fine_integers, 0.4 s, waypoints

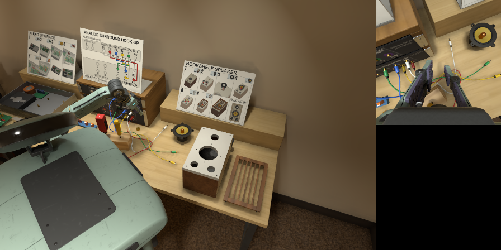R 508 -505 1004, 11 -44 -89, -99 -15 -5, 26. Base. Camera -506 -9 1921, 56 -47 -68, -64 -76 1
50782,-50472,100418,21226,-18539,5586,2626,0,0,0

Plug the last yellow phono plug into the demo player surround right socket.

38796,-52025,97956,15718,-23082,5304,2626,-3,4,2
